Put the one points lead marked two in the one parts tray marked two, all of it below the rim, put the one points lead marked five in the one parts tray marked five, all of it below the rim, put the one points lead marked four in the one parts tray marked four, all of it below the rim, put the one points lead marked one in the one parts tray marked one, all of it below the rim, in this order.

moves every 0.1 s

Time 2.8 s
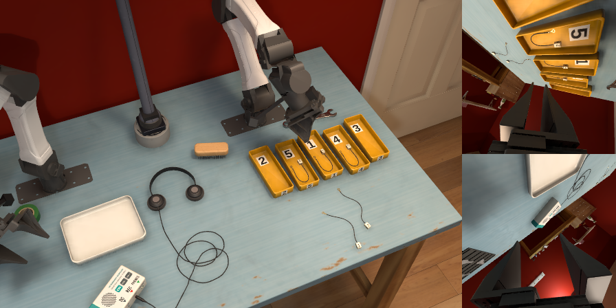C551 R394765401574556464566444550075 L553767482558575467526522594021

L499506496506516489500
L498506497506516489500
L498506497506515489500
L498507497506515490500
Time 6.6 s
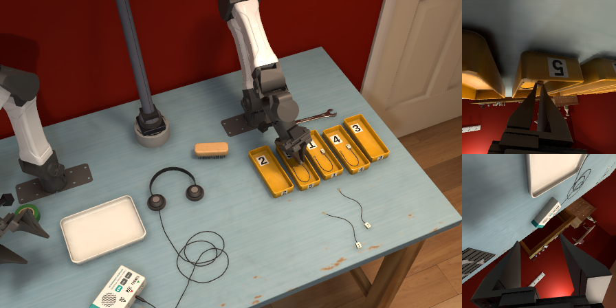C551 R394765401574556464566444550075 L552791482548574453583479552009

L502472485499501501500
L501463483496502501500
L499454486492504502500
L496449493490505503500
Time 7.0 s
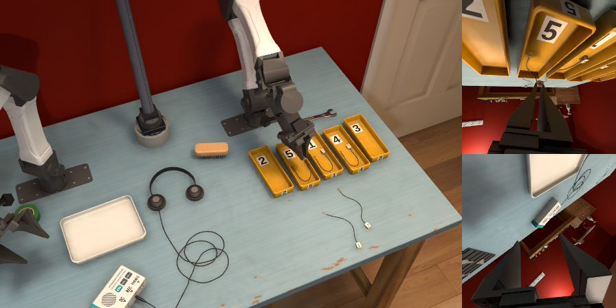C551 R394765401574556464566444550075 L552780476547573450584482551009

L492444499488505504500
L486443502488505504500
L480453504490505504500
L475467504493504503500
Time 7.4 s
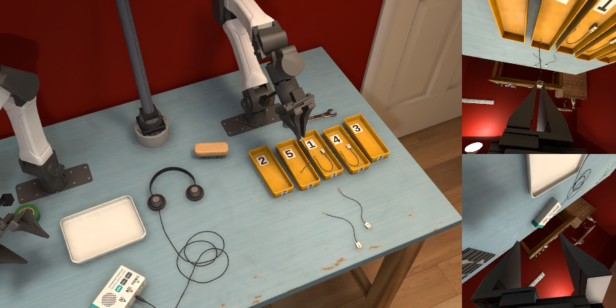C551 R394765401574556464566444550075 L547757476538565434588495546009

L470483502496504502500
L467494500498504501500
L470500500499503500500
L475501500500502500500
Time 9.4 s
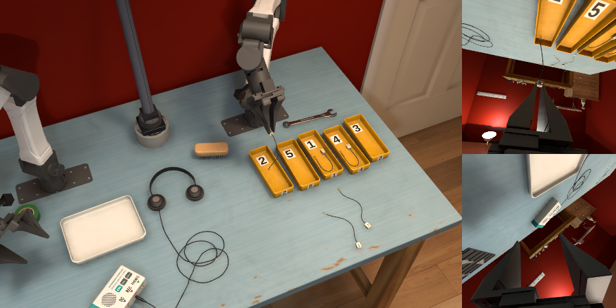C551 R394765401574556464566444550075 L529754476531564430592499539009

L499519502503501502500
L496529500505501502500
L494533496505501502500
L492533492505501503500
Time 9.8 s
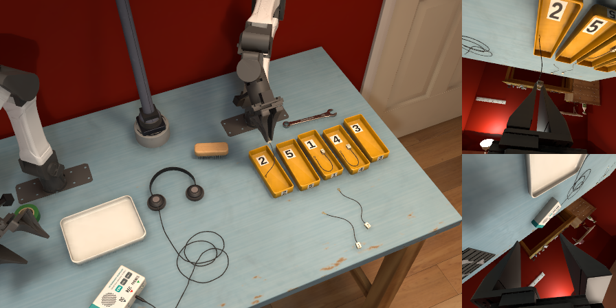C551 R394765401574556464566444550075 L528763476529568433592499538009

L491533489505501503500
L494533488505502503500
L500534490505503502500
L507535495505505502500
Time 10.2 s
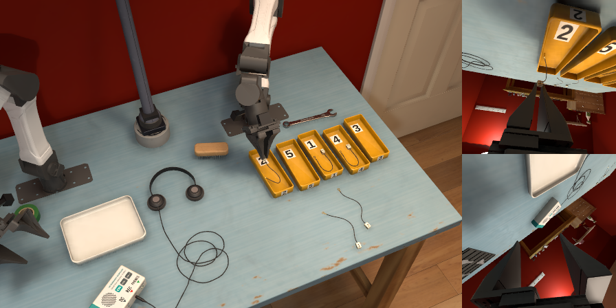C551 R394765401574556464566444550075 L526776471525573437593500536009

L513533500504506502500
L515529503502506501500
L513525504500506500500
L509521504500505500500
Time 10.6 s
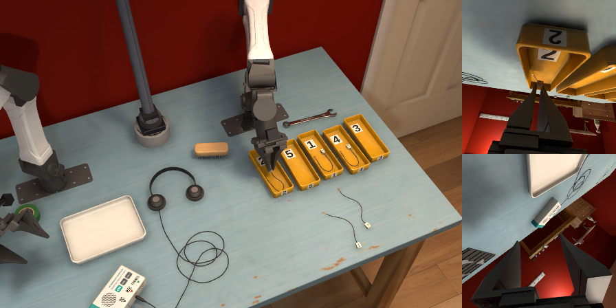C551 R394765401574556464566444550075 L531787472519576437596500529009

L506517504500504500509
L502509502
hold
L500501501
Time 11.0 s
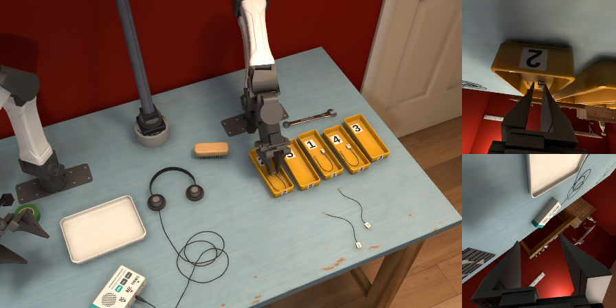C551 R394765401574556464566444550075 L532791473517576437597500526018

hold
hold
L501493497498500500500
L504484493496500499500
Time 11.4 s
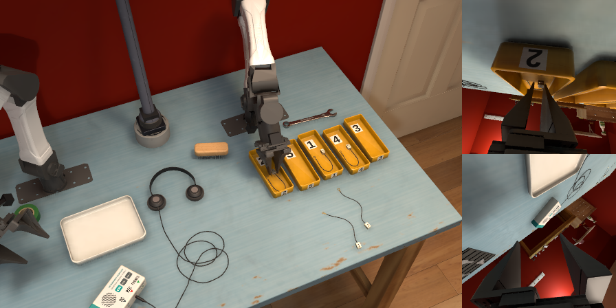C551 R394765401574556464566444550075 L532791473517575436597500526018

L508471488494500498500
L514464486492500497500
L526469493492498497500
L537480505495497496500
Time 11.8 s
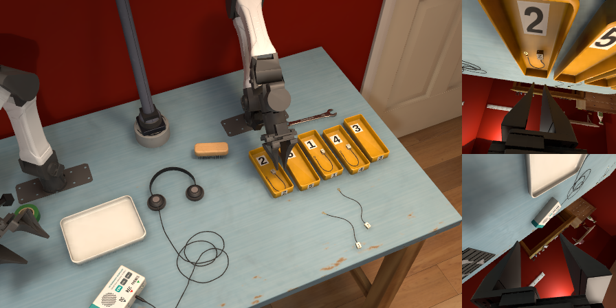C551 R394765401574556464566444550075 L536780468520569430596499526018

L540490516497497496500
L539492520497497496500
L539493523497497496500
L539494525498497496500
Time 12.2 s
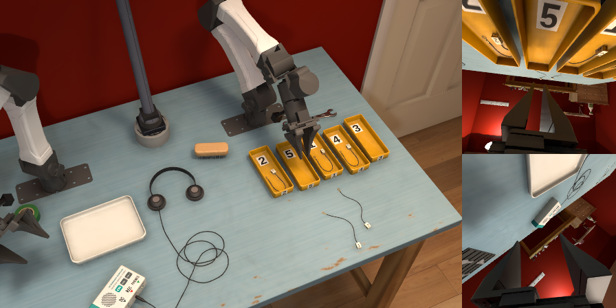C551 R394765401574556464566444550075 L554776476528564428595495532018

L541496526500497496500
L543499526502497497500
L544504526504496498500
L543510524507496500500
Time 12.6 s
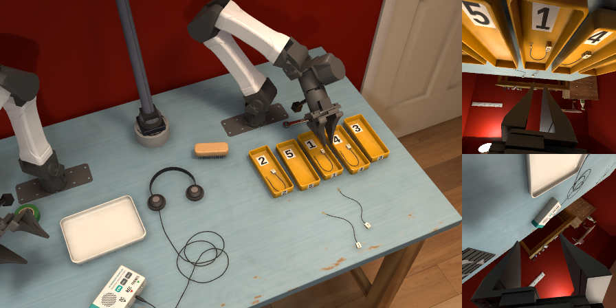C551 R394765401574556464566444550075 L571776486534564431593489536018

L537513521509496501500
L532512518508496500500
L524509513507497500500
L518506509505498500500
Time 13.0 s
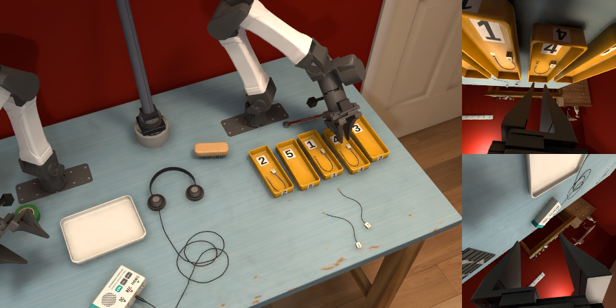C551 R394765401574556464566444550075 L583781493537572441591487540018

L511503504
L505501502501499500500
hold
hold
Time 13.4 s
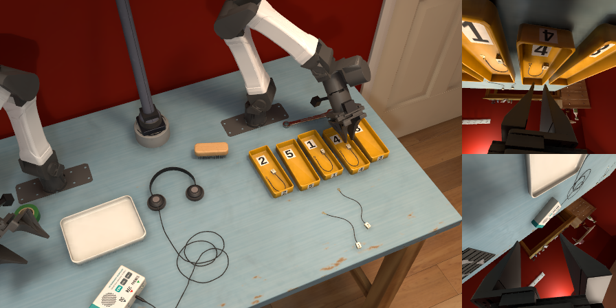C551 R394765401574556464566444550075 L586782494537573442591486540018

L502506504501498500500
L502513506501496500500
L502518506
L502518504
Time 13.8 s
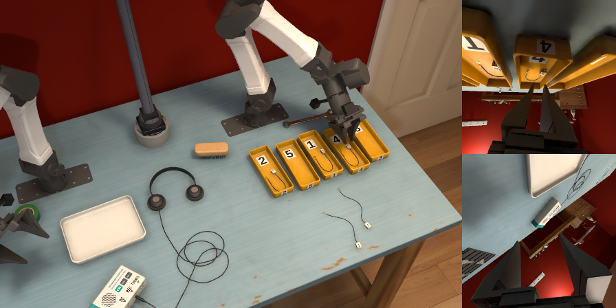C551 R394765401574556464566444550075 L586785495539573444589485543018

L502516502
L501513501
L500509500
hold
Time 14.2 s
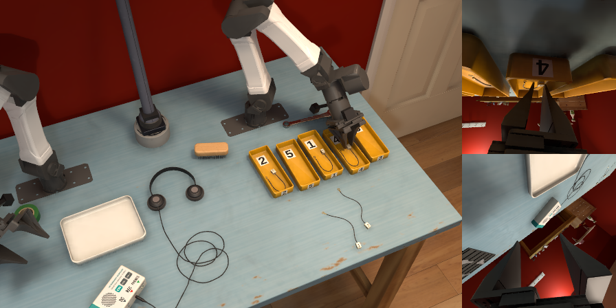C551 R394765401574556464566444550075 L587790496539573444589485543018

hold
L499502501500499501495
hold
L499502501500500500496
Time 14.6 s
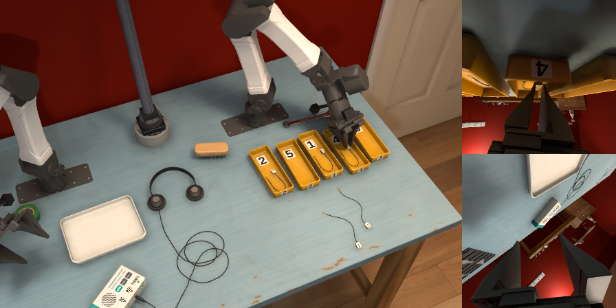C551 R394765401574556464566444550075 L587790496539573444589486543013

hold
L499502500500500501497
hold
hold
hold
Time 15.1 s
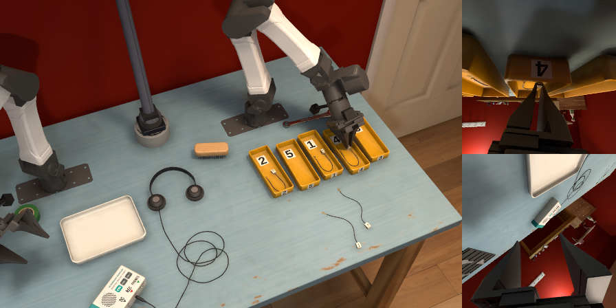C551 R394765401574556464566444550075 L587790496539573444589485543009

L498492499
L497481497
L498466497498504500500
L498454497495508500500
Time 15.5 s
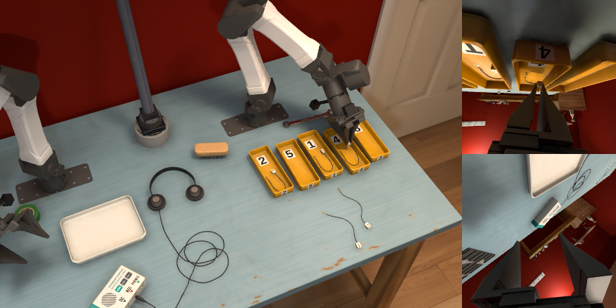C551 R394765401574556464566444550075 L586784495538573443590487542009

L496445496491511501500
L493439497488512502500
L486440496487514503505
L478445494488515503505
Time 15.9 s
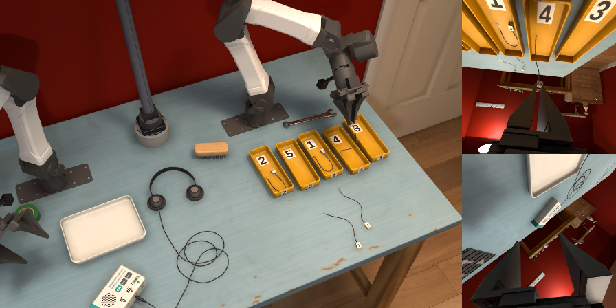C551 R394765401574556464566444550075 L584762494525565428596494528009

L469462491492514503500
L463480490496514502500
L457493489499513501500
L453498486501512500500
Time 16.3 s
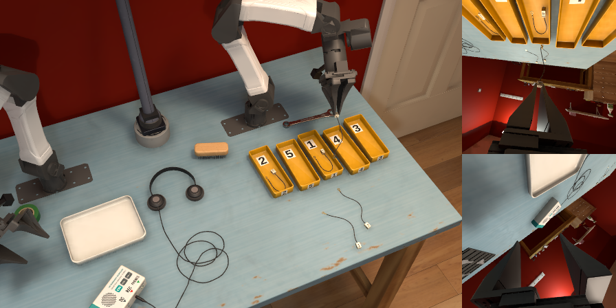C551 R394765401574556464566444550075 L570752490509560421599499510009

L452501485501511500500
L457503488501509500500
L465504491501507500500
L474503494501505500500
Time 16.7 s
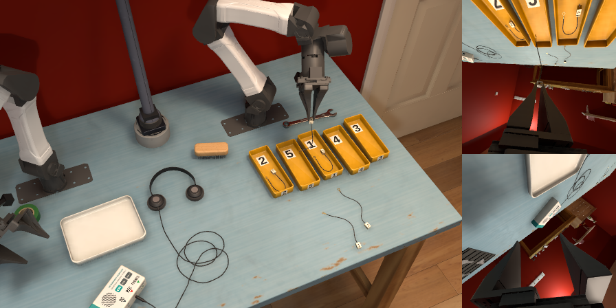C551 R394765401574556464566444550075 L553752485499561421600498497009

L484502496
L491501497
L496501499500501500500
hold
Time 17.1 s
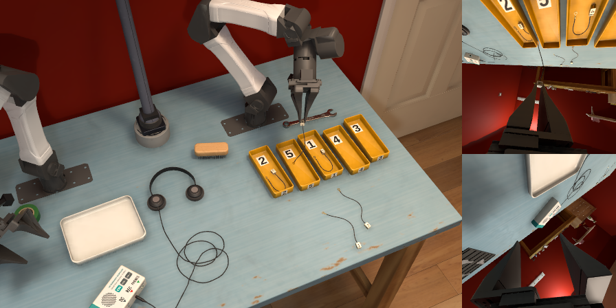C551 R394765401574556464566444550075 L549752484497561421600498495009

hold
L499500499
hold
hold
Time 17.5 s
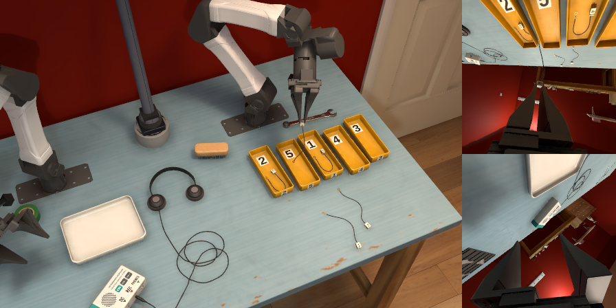C551 R394765401574556464566444550075 L549752484496561421600498494009

hold
hold
hold
hold
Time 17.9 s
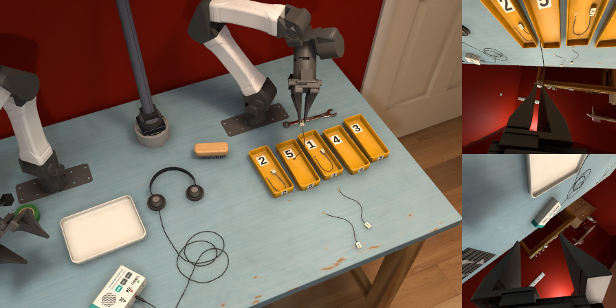C551 R394765401574556464566444550075 L549752484497561421600498494009

hold
hold
L500510501502500500500
L500520502503500500500
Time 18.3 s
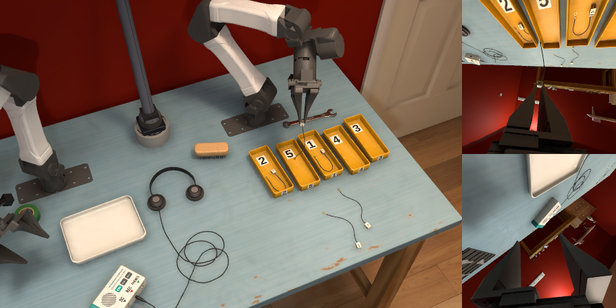C551 R394765401574556464566444550075 L549753484497562421600498494009

L497528500504500501500
L494531497505500501500
L491532493506500500500
L491533490506500500500
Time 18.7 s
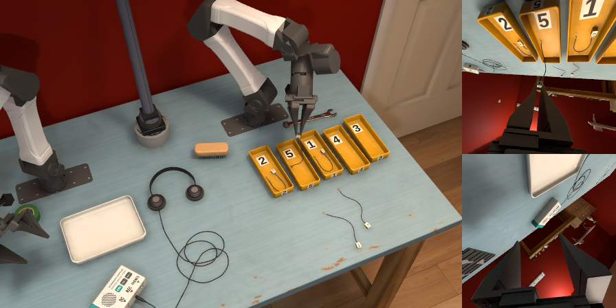C551 R394765401574556464566444550075 L547765483496567426600500494009

L494532488506500500500
L498532489506499500500
L503532493505499500500
L506533497504500500500
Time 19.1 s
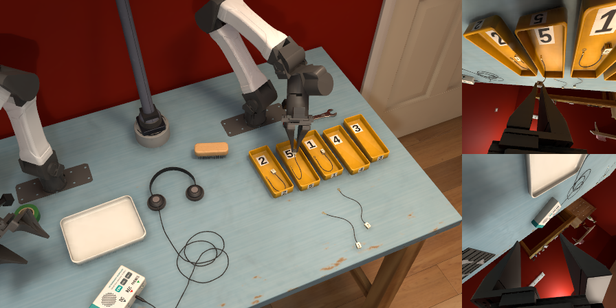C551 R394765401574556464566444550075 L546777479496572431600500494009

L509531501
L510526503501500500500
L509521504
L505517503500499500510
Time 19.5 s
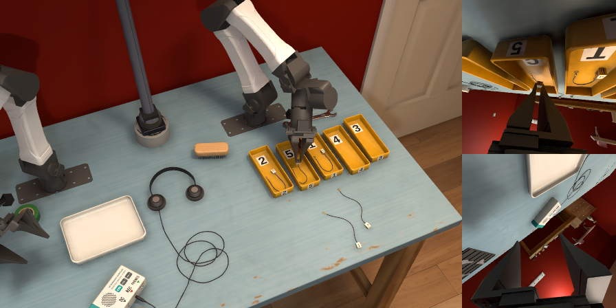C551 R394765401574556464566444550075 L550788479496574432600500494009

L501511502500500500509
hold
L500502500
hold
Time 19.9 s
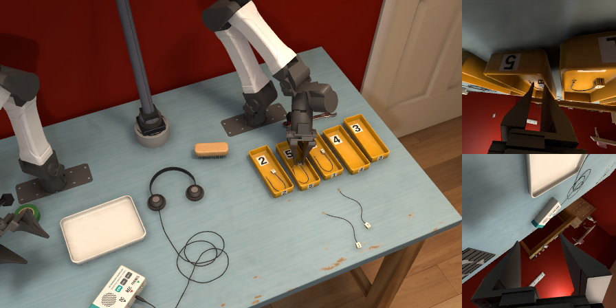C551 R394765401574556464566444550075 L550790480496574433600499494019

hold
hold
hold
hold
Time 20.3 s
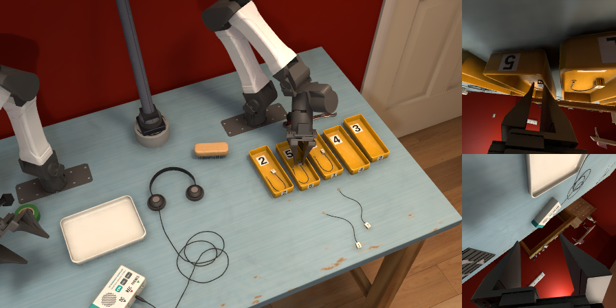C551 R394765401574556464566444550075 L550790480496574433600499494018

hold
L500492500498500501500
L500483500496500501500
L502470501494498500500
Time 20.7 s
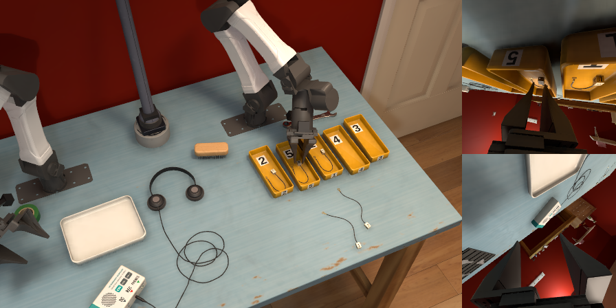C551 R394765401574556464566444550075 L550788480496572431600501494018

L504464502493496499500
L510472505497492498500
L514485508502488497500
L516495510505485497500
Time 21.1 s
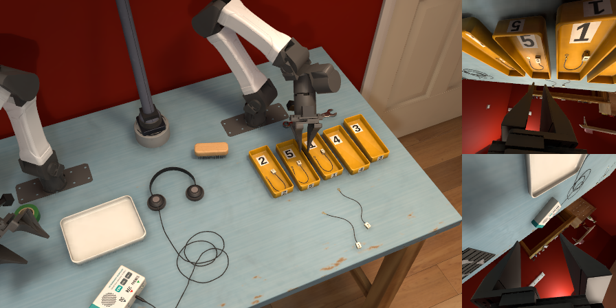C551 R394765401574556464566444550075 L553778482505570429600498505018

L517497510506484497500
L519497510506484497500
L520498510506484497500
L518502509507484498500
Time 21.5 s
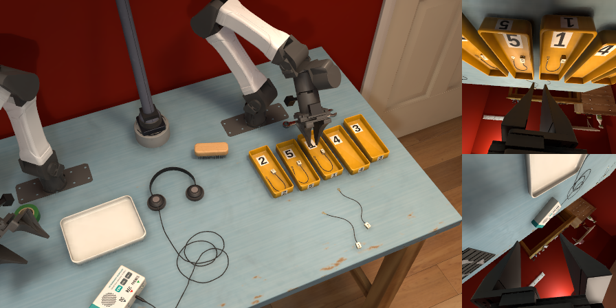C551 R394765401574556464566444550075 L559777486520575436597494523018

L517506508507485498500
L516508507507487498500
L514509506506488498500
L510509504505491499500
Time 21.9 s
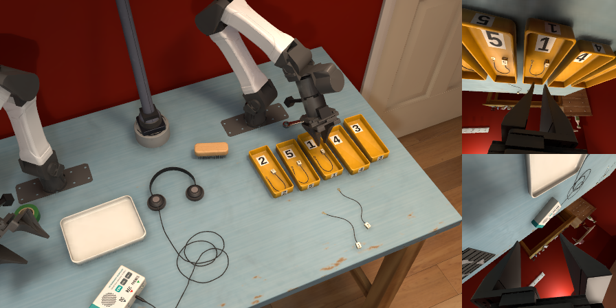C551 R394765401574556464566444550075 L566780489534580451590488542018

L506507503504494500500
hold
hold
hold
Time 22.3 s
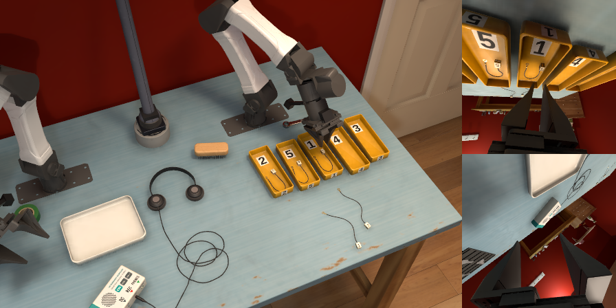C551 R394765401574556464566444550075 L568782490537582455587486547018

L501507500498500499500
L501515501496500498500
L500519503496501498500
L502518503
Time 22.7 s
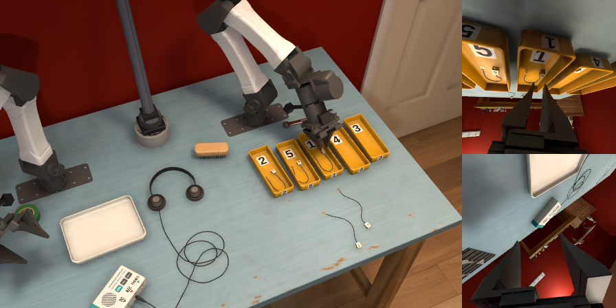C551 R394765401574556464566444550075 L568786490538579452587487547018

L503515502
L502513501
L500508501
L500504500500500500500
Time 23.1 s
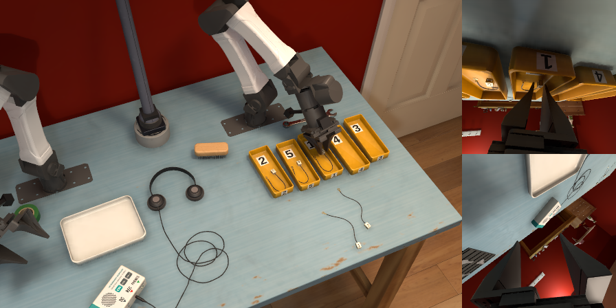C551 R394765401574556464566444550075 L569791491538578451587486547018

hold
L499502501500500500495
hold
L499502502500499501496
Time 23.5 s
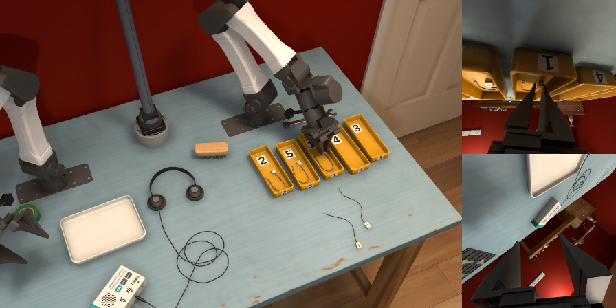C551 R394765401574556464566444550075 L569791491539578451587486546013

hold
L499502501501500500497
hold
hold
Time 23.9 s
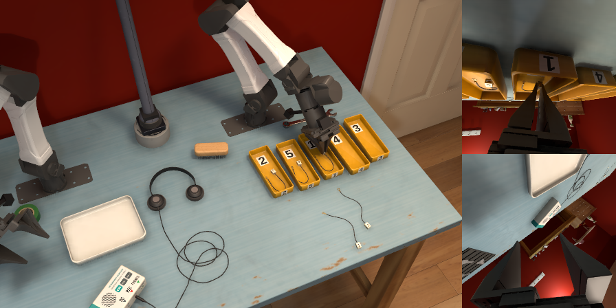C551 R394765401574556464566444550075 L569791491539578451587486547007

hold
L499493499
L498482497500500501500
L498468496497502500500
L498458496494505499500
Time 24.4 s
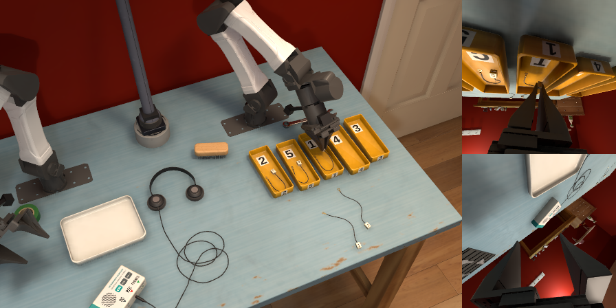C551 R394765401574556464566444550075 L568787490538579451587487547007

L497449496490508499500
L499445498488509500500
L502442502486510500500
L506445505486511500500
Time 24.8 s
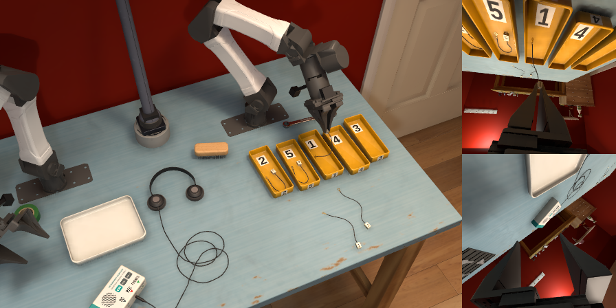C551 R394765401574556464566444550075 L568764489532569435592493537007

L513457509488512501500
L519470512491513501500
L523485515494512500500
L524497516497510500500
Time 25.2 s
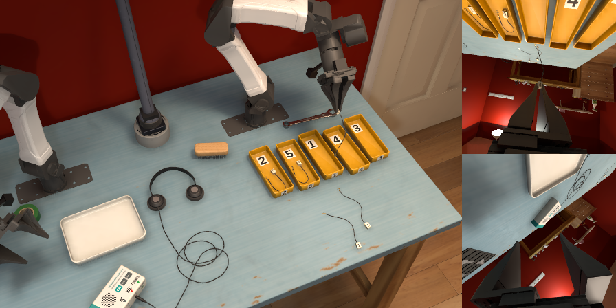C551 R394765401574556464566444550075 L575751494519560422597498523007

L521502515499508500500
L517502512499506500500
L512500508499504500500
L508500505500502500500
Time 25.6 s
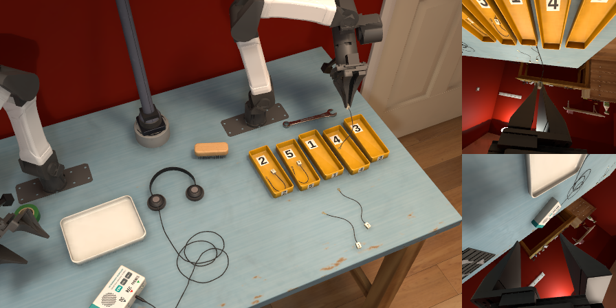C551 R394765401574556464566444550075 L581752498512559420599498514007

hold
hold
hold
hold
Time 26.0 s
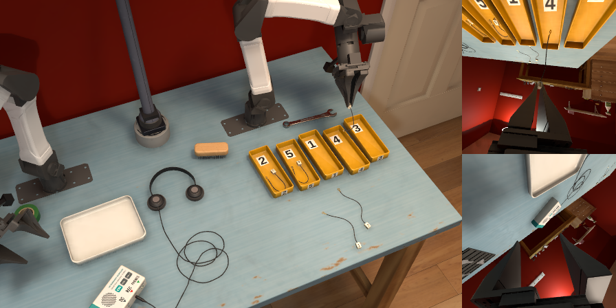C551 R394765401574556464566444550075 L582752499512559420599498513007

hold
hold
hold
hold
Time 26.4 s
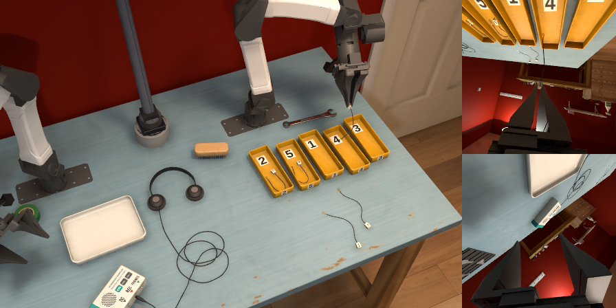C551 R394765401574556464566444550075 L582752499512559420599498513007

hold
hold
hold
hold
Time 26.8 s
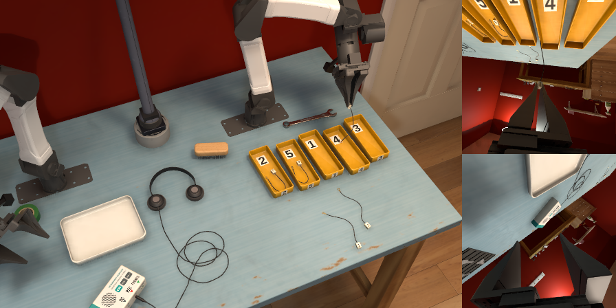C551 R394765401574556464566444550075 L582752499512559420599498513007

hold
hold
L501509501502500500500
L500519501504500501500
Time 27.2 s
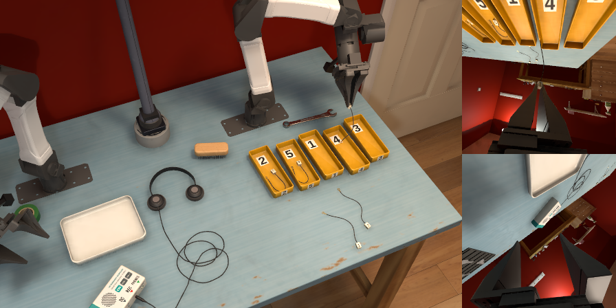C551 R394765401574556464566444550075 L582753499512559420599498513007

L497528499507500501500
L493531494508501502500
L492532491509501501500
L492532489509500501500
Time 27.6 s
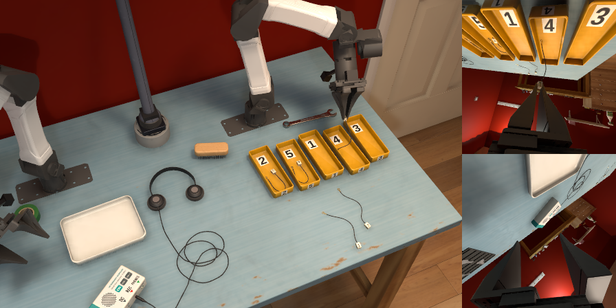C551 R394765401574556464566444550075 L580765497509567427599499512007

L495532489509500501500
L499533490509500502500
L506532494507500501500
L511532499506500501500
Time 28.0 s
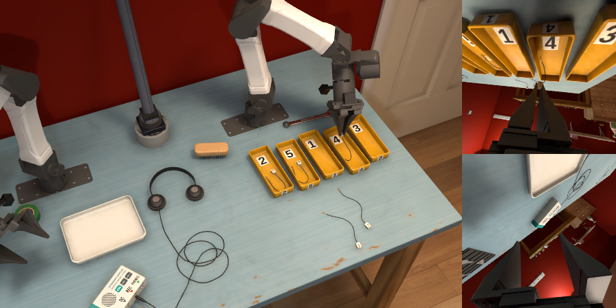C551 R394765401574556464566444550075 L580777493508575435599499511007

L512530503504499501500
L511527505
L506522504
L503518504501500501509
